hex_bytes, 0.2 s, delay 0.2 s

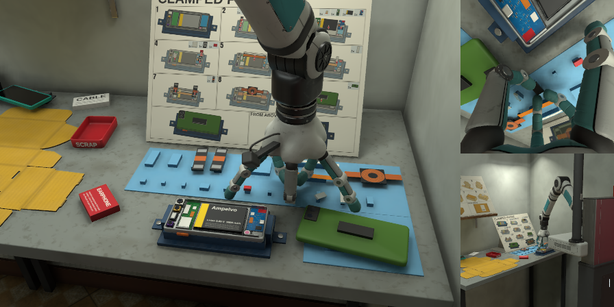R 88 469 564, 1 100 3, 20 -3 98, 21, tips 0 -18 132, 102 -33 137, 11 15 133, -11 15 132, -102 -33 138. Base. Camera 485, -2 57 82, 100 4 0

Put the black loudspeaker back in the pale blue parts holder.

7F97FB815800800800E478008008008008008008008008007ED7F57FF800800800800800800
